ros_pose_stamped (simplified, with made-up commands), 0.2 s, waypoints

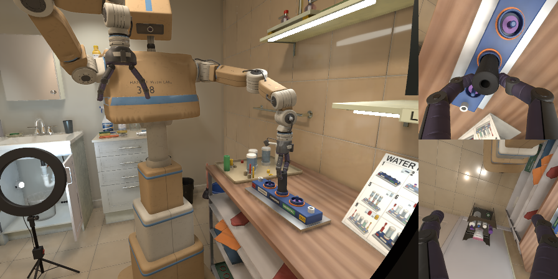R 293 -189 1271, 0 0 -100, 0 100 0, 126, tips 0 -74 146, 0 74 147. L 479 364 937, 0 0 -100, -36 93 0, 28, tips 0 20 143, 0 -25 146. Base. Camera 1074 -341 1286, -84 50 -22, 52 86 -2
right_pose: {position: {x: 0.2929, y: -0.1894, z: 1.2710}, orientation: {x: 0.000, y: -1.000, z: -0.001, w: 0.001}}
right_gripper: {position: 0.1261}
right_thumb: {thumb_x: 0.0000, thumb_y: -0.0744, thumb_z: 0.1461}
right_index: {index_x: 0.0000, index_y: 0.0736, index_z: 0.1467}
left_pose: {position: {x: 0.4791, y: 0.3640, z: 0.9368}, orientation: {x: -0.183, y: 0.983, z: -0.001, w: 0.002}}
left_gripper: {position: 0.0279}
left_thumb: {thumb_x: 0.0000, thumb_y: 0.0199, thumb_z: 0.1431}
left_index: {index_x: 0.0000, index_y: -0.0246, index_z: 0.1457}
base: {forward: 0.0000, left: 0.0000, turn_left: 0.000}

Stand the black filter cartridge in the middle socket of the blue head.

right_pose: {position: {x: 0.2938, y: -0.1882, z: 1.2714}, orientation: {x: -0.001, y: -1.000, z: 0.000, w: 0.001}}
left_pose: {position: {x: 0.4790, y: 0.3654, z: 0.9369}, orientation: {x: -0.183, y: 0.983, z: -0.001, w: 0.000}}
left_gripper: {position: 0.0130}
left_thumb: {thumb_x: 0.0000, thumb_y: -0.0021, thumb_z: 0.1341}
left_index: {index_x: 0.0000, index_y: 0.0124, index_z: 0.1287}
base: {forward: -0.0002, left: 0.0000, turn_left: 0.000}
